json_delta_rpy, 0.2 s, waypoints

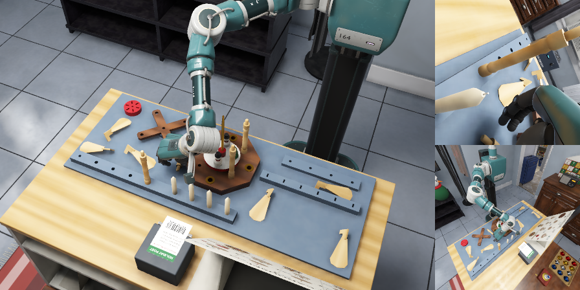R 572 -370 855, -34 -5 -94, 20 -98 -3, 28, tips 15 26 125, 24 68 125, 7 69 125, -10 40 66, -21 39 60. Base. Camera 1282 65 1948, -58 -25 -78, -40 92 1

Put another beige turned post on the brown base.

{"arm": {"position": {"x": 0.8, "y": 0.4, "z": -0.3}, "index": {"index_x": -0.1, "index_y": -0.3, "index_z": -0.2}, "middle": {"middle_x": 0.0, "middle_y": 0.1, "middle_z": 0.0}, "ring": {"ring_x": 0.0, "ring_y": 0.0, "ring_z": 0.1}, "little": {"little_x": 0.3, "little_y": 0.0, "little_z": 0.1}}, "base": {"forward": -0.1, "left": 0.1, "turn_left": 0.0}}
